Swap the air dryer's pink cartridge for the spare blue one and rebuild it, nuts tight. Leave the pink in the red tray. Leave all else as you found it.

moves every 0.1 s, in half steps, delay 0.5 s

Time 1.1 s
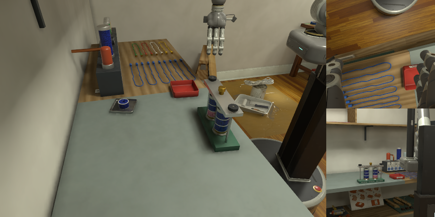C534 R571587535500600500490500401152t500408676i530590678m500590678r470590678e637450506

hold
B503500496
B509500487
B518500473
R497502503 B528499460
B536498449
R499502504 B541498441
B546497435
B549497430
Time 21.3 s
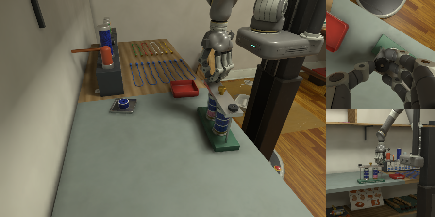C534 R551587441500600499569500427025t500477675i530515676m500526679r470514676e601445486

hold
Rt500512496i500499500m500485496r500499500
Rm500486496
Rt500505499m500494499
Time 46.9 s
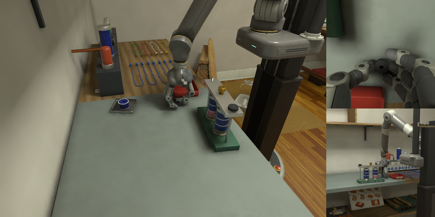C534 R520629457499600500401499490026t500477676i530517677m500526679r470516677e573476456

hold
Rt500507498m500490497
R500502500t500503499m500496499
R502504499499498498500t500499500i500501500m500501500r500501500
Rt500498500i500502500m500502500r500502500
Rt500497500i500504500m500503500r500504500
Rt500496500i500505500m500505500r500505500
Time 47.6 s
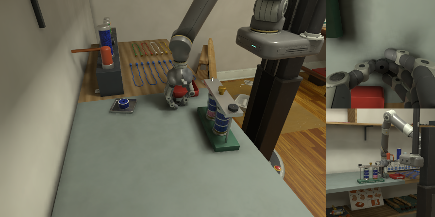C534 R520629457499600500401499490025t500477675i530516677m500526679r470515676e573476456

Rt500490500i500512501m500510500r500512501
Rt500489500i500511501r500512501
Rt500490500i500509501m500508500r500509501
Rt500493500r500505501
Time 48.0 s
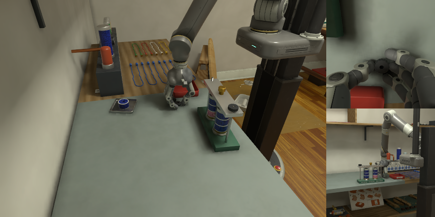C534 R520629457500600500401500489029t500475676i530517677m500527679r470516676e573476456

Rt500495500
Rt500498500m500501500
R501498502t500506499i500498500m500497500r500498500
R501478502500502500500t500513498i500495499m500494499r500495499
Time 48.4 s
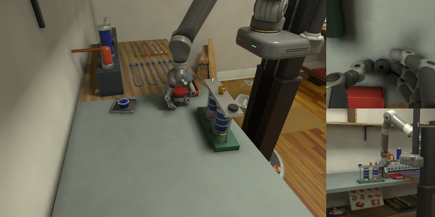C534 R520629457500600500401500489044t500467676i530528678m500534678r470528677e572476456

R500452500500510500500t500517496i500493498m500492498r500493498
R504422493500544500500t500513497m500493499
R508400485500578500500t500494502i500505501m500501501r500505501
R515396471499594498500
R523402461499596498500m500503501
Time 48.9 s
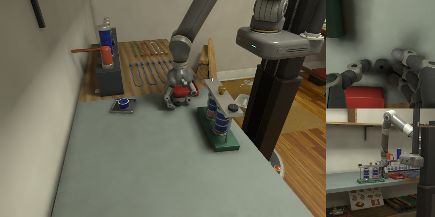C534 R520629457500600500401500489050t500463675i530530678m500536678r470530678e573476456

R526412450502594499500e597488468
R533422437502592499500e593500462
R539432428501590498500e590508463
R541442423499590498500e585518461
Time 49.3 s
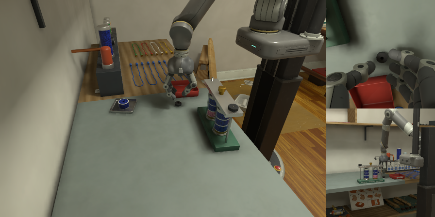C534 R521613456499600500402499521029t500476673i530525677m500529677r470526677e584468456

R543450420500590500500e584526459
R547458413502592499500
R550464408501594498500
R549470406499594498500
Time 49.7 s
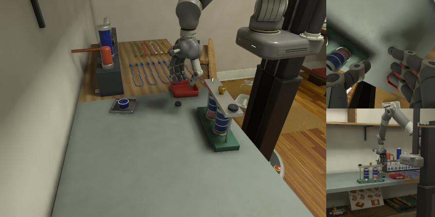C534 R526593445499600500440500580041t500467676i530531678m500531678r470531678e605464450

R549476406500594500500
R551480405500594500500
R553488403500594500500
R551496405500592500500
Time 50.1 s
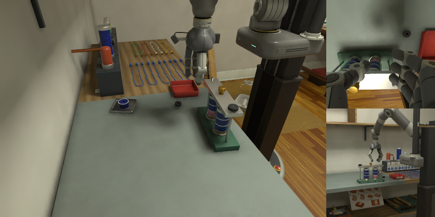C534 R536581428500600500506500600041t500467676i530531678m500531678r470531678e624469441

R544516418498584499500
R536534434498574499500
R522548459499558498500
R509550481500540500500
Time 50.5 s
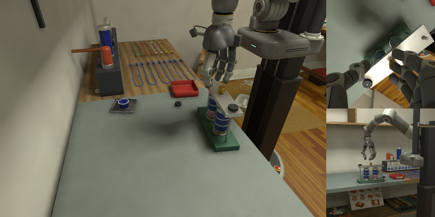C534 R547575407500600500570500571041t500467676i530531678m500531678r470531678e639482432

R501542498498520501500
R501528502
R501514502
hold
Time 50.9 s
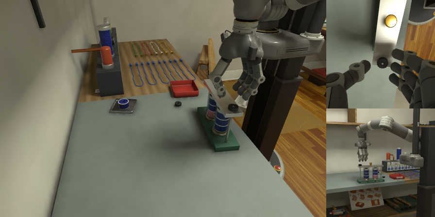C534 R556578389500600500599500514041t500467676i530531678m500531678r470531678e648500424

hold
hold
R496500501500498500500t500507500i500493500m500493500r500493500
R496500501500494500500t500512500i500489500m500489500r500488500
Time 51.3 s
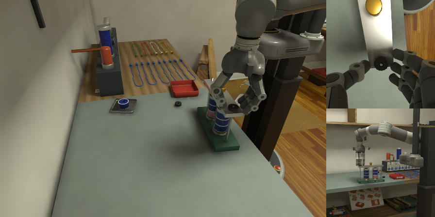C534 R558587387500600500600500495041t500467676i530531678m500531678r470531678e650509422

R496500501500482500500t500512500i500488500m500488500r500488500
R497500503500464500500t500500499i500501500m500500499r500501500
R496502501500434500500t500505497i500501499m500496498r500501499
R498502501500404500500t500513493i500496497m500491496r500497497e485452514
R500498500500392500500t500519492i500491497m500487496r500491497
